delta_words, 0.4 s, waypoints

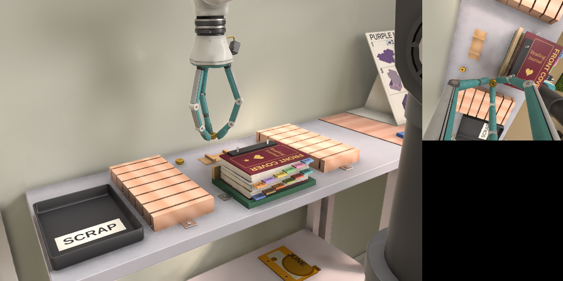R -4 260 735, -1 100 0, 37 0 -93, 15, tips 0 -14 199, 12 7 199, -12 7 199. Base. Camera 1144, -1 35 94, 100 2 0

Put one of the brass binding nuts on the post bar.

R right 21 up 6 near 11 ccw 21 close 14t500507498i490494496m510493496
